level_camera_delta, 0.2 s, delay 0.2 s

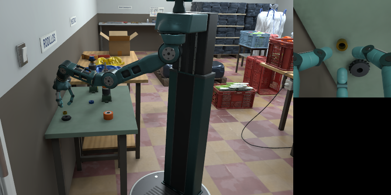R -482 567 1356, 0 100 0, 75 0 -66, 37, tips 0 -27 152, 23 13 152, -23 13 153. Base. Camera 636, 1 36 93, 100 -2 0

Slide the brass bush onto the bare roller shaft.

R500518501500499501499t500500500i500500500m500500500 B500500500
